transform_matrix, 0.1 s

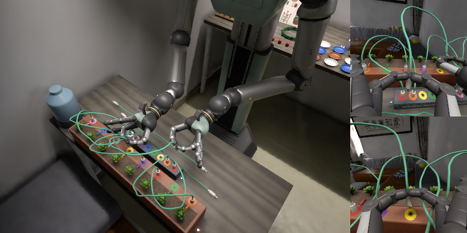R 717 -41 151, 100 9 -4, 9 -100 1, 0, tips 0 -11 129, 23 104 128, 0 6 131, -23 100 131. L 622 111 159, 98 -10 -17, -10 -99 1, 0, tips 0 12 129, 23 -101 130, 0 -6 132, -23 -103 128. Base. Camera 968 396 855, -50 -41 -76, -64 77 0
right matrix: 0.037 0.092 0.995 0.717 0.017 -0.996 0.092 -0.041 0.999 0.014 -0.038 0.151; gripper: 0.000; thumb: 0.000 -0.011 0.129; index: 0.023 0.104 0.128; middle: 0.000 0.006 0.131; ring: -0.023 0.100 0.131
left matrix: 0.173 -0.104 0.979 0.622 -0.010 -0.995 -0.104 0.111 0.985 0.008 -0.173 0.159; gripper: 0.000; thumb: 0.000 0.012 0.129; index: 0.023 -0.101 0.130; middle: 0.000 -0.006 0.132; ring: -0.023 -0.103 0.128
base: 0.000 0.000 0.000

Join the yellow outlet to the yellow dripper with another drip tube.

right matrix: 0.039 0.092 0.995 0.717 0.018 -0.996 0.092 -0.041 0.999 0.014 -0.040 0.143; thumb: 0.000 -0.002 0.123; middle: 0.000 -0.009 0.121; ring: -0.023 0.104 0.129
left matrix: 0.174 -0.105 0.979 0.622 -0.013 -0.994 -0.104 0.109 0.985 0.006 -0.174 0.150; thumb: 0.000 0.008 0.127; index: 0.023 -0.105 0.127; middle: 0.000 0.000 0.128; ring: -0.023 -0.104 0.128
